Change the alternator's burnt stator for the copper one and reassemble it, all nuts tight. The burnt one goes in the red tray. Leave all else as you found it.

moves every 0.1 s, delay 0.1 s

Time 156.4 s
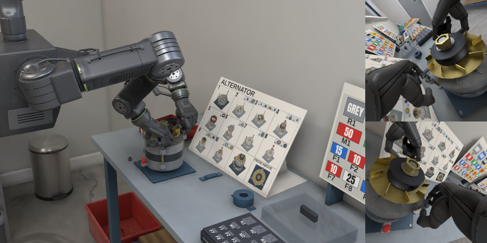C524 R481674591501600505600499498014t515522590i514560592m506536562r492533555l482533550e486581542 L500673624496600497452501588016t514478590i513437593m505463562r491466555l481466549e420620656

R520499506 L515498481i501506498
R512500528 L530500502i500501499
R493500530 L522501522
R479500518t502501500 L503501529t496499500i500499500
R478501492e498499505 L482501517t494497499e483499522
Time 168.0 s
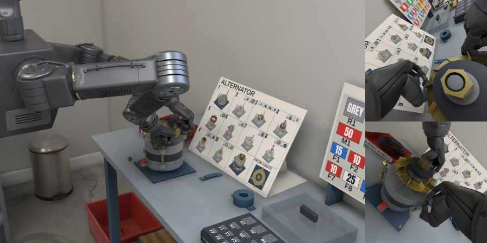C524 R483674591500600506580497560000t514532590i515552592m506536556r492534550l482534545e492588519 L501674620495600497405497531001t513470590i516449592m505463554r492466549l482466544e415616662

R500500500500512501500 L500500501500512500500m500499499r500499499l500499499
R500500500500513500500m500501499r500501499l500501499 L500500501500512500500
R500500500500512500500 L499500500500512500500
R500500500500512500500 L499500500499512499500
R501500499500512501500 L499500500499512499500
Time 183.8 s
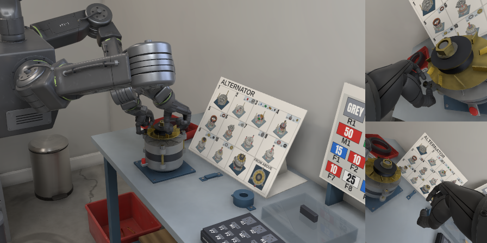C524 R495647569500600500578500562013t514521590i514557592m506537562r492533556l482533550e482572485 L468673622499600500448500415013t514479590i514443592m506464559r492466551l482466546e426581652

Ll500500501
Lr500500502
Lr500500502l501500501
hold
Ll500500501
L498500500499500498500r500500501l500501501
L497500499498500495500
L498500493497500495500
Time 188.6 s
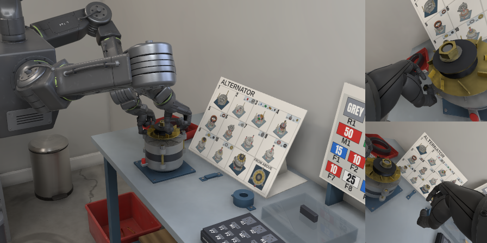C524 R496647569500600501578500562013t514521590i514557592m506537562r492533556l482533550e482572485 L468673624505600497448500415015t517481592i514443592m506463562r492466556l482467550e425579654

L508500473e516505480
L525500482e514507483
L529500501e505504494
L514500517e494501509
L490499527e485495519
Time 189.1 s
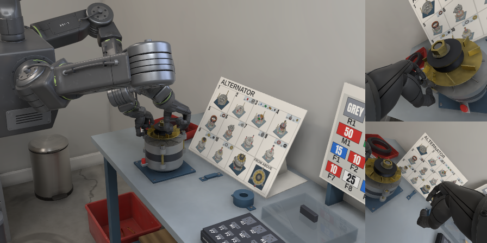C524 R496647570500600500578500562013t514521590i514557592m506537562r492533556l482533550e483572485 L469673619504600497448500415013t514479591i514442592m506463562r492466556l482467550e428580650

L473499519e486495517
L468500499e495498506
L483500483e506503493
L507500473e515506482
L525500482e514505482
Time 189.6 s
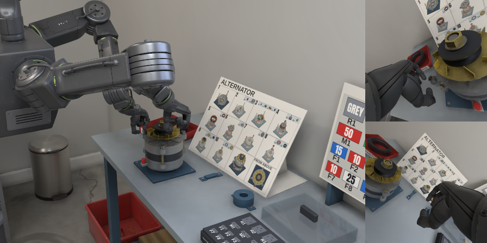C524 R495647570500600500578500562013t514521590i514557592m506537562r492533556l482533550e482572485 L463673622505600497448500415013t514479591i514443592m506463562r492466556l482467550e425579654

L529500501
L515500517
L490499527
L472499519
L467499499e495498506
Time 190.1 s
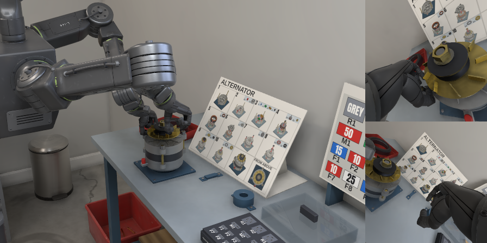C524 R496647569500600501578500562013t514521590i514557592m506537562r492533556l482533550e482572485 L470673623504600497448500415013t514479591i514443592m506463562r492466556l482467550e426580652

L481499488
L503500488
L515500495
L514500500
hold
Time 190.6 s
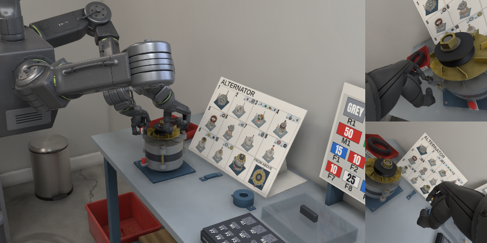C524 R495647569500600500578500562013t514521590i514557592m506537562r492533556l482533550e483572485 L465673621505600497448500415013t514479591i514443592m506463562r492466556l482467550e426580653

hold
hold
hold
hold
L500500498
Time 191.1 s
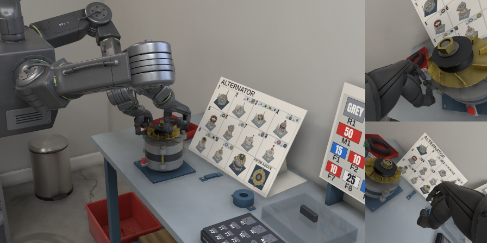C524 R495647569500600500578500562013t514521590i514557592m506537562r492533556l482533550e483572485 L467673622505600497448500415013t514479591i514443592m506463562r492466556l482467550e426580653

L503500490
L507499483
L512499493e506501492
L512499510e499497500
L497499524
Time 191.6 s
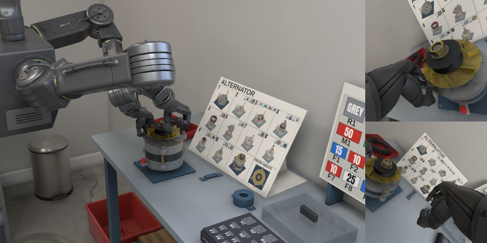C524 R495647569500600500578500562013t514521590i514557592m506537562r492533556l482533550e483572485 L469673618505600497448500415013t514479591i514443592m506463562r492466556l482467550e428581650

L479499526
L469499509
L473500491
L495500477t498498499
L518500475e517506479
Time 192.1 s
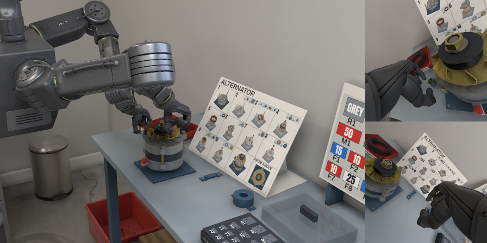C524 R495647569500600500578500562013t514521590i514557592m506537562r492533556l482533550e482572485 L464673624505600497448500415013t514479591i514443592m506463562r492466556l482467550e424579655

L528500491e511503486
L525500509
L502499523
L480499525
L469499509
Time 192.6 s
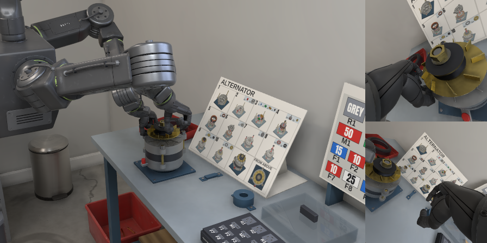C524 R496647569500600501578500562013t514521590i514557592m506537562r492533556l482533550e483572485 L471673621504600497448500415013t514478590i514443592m506463562r492466556l482467550e427580651

L472500491e500500500
L495500478e512503484
L517500475e517504478
L528500491e510505488
L524500509e501502499
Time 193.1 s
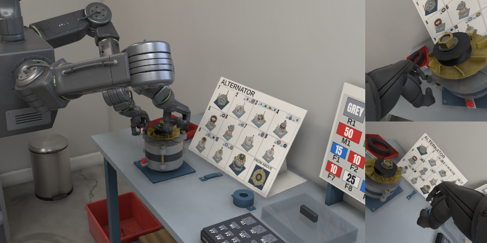C524 R495647570500600500578500562013t514521590i514557592m506537562r492533556l482533550e482572485 L465673620505600498448500414014t514479590i514440593m506463562r492466556l482467550e427580651

L502499523
L480499526
L469499509
L473500491
L495500477e512504485
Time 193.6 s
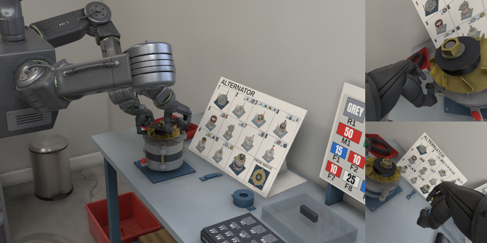C524 R496647569500600501578500562013t514521590i514557592m506537562r492533556l482533550e482572485 L466673624505600497448500415014t516480591i514443592m506463562r492466556l482467550e424580655

L518500475e517506479
L528500491e511503486
L525499509e501501499
L502499523e489496514
L480499526e483495521
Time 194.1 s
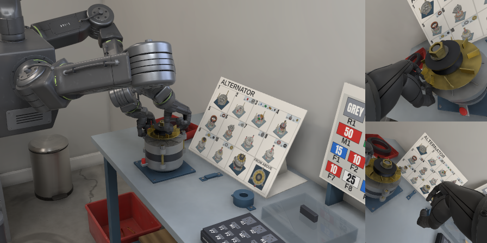C524 R496647569500600500578500562013t514521590i514557592m506537562r492533556l482533550e483572485 L471674619504600497448500415013t514479590i514443592m506463562r492466556l482467550e428581650

L469499509e489497513
L472500491e500501500
L495500477e512504485
L517500475
L528500491
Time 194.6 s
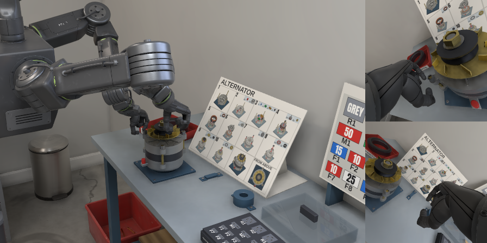C524 R495647570500600500578500562013t514521590i514557592m506537562r492533556l482533550e482572485 L463673621505600497448500415013t514479590i514443592m506463562r492466556l482467550e425580653

L525500509
L502499523
L480499526e483494521
L469499510e489495513
L473500491e501499499
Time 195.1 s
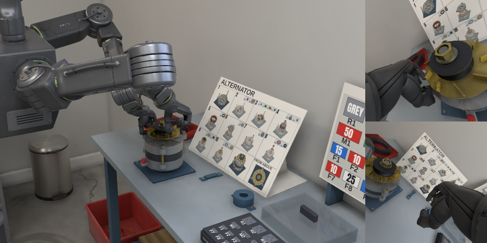C524 R496647569500600501578500562013t514521590i514557592m506537562r492533556l482533550e482572485 L469673623505600497448500415014t517480591i514443592m506463562r492466556l482467550e425581654

L495500477e512504485
L517500475e517507479
L528500491e510504487
L525500509
L502500523
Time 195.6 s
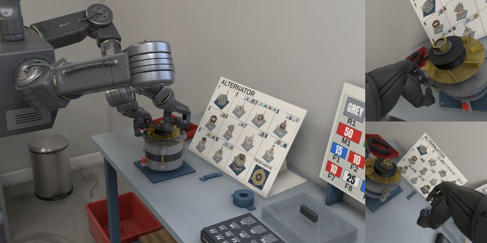C524 R495647570500600500578500562013t514521590i514557592m506537562r492533556l482533550e483572485 L468674619505600497448500415014t514479590i514441592m506463562r492466556l482467550e428581650

L480499526
L469499509
L472500491e500500501
L495500477e512503486
L518500475e517505479
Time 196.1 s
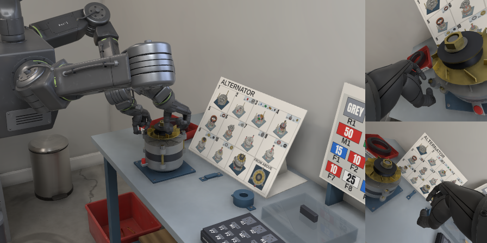C524 R495647569500600500578500562013t514521590i514557592m506537562r492533556l482533550e482572485 L464674624505600497448500415013t514479591i514443592m506463562r492466556l482467550e424581655

L529500491e510504488
L525499509e500500500
L501499523e490496512
L479499526
L469499509
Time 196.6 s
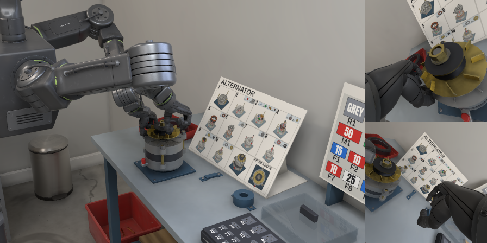C524 R496647569500600501578500562013t514521590i514557592m506537562r492533556l482533550e482572485 L471674621504600497448500415013t514479590i514443592m506463562r492466556l482467550e427581652

L472500493
L491499488
L509500491
L515499498
L510500500
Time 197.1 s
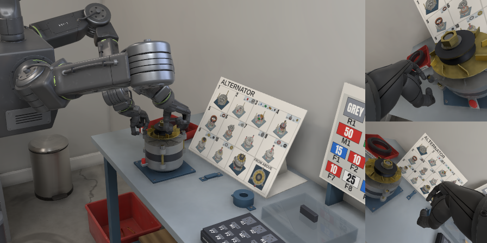C524 R495647570500600500578500562013t514521590i514557592m506537562r492533556l482533550e482572485 L464674622505600497448500415013t514479590i514443592m506463562r492466556l482467550e425581654

hold
hold
hold
hold
hold
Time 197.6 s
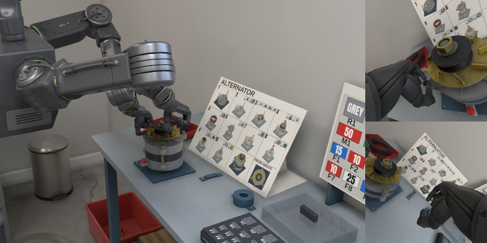C524 R495647569500600500578500562013t514521590i514557592m506537562r492533556l482533550e482572485 L467674622505600497448500415013t514479590i514443592m506463562r492466556l482467550e426582653

L500500499
L502500490
L506499484e510500486
L512499494
L513499511
L498499525
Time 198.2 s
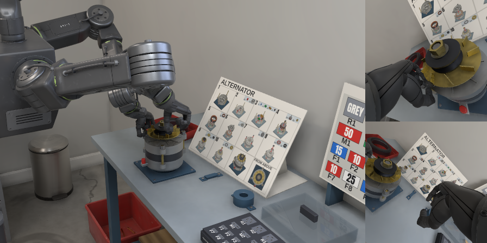C524 R495647569500600500578500562013t514521590i514557592m506537562r492533556l482533550e482572485 L469674618505600497448500415013t514479590i514443592m506463562r492466556l482467550e428582650

L479499526
L469499509
L472500491e500499500
L493499478t495497499e511502487
L516500475t499499500e518504477
